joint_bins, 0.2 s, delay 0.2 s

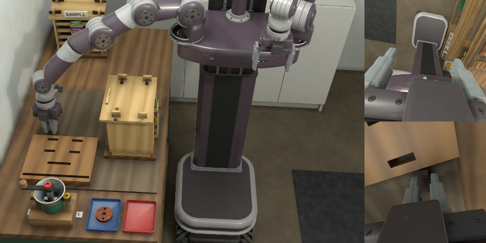R joints 70 82 21 31 7 44 -67, 257 -683 40, 9 -1 -100, -14 -99 -1, 20. L joints -25 -15 19 126 0 50 25, 273 86 413, 0 0 -100, 0 -100 0, 94. Torso joints 901. Base. Camera 1536 -192 1457, -69 0 -72, -3 100 3

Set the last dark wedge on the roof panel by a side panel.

128 131 126 126 128 128 128 53 128 128 128 128 128 128 128 255 128 128 128 128
